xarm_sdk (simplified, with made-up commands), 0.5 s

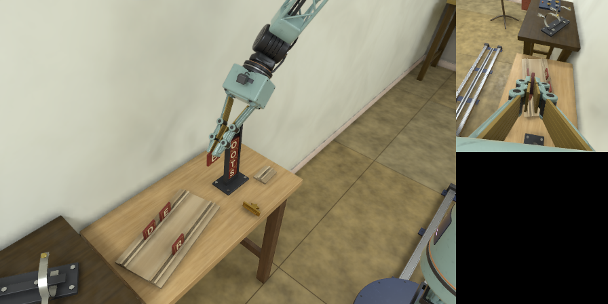R 738 401 1031, -3 69 -72, 100 6 1, 6. Base. Camera 214 974 1679, 49 -58 -65, -74 -67 4
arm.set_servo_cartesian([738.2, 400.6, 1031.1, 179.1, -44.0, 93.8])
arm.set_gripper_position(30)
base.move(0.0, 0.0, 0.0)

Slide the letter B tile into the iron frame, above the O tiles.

arm.set_servo_cartesian([774.9, 288.3, 1062.2, 180.0, -43.5, 89.8])
arm.set_gripper_position(0)
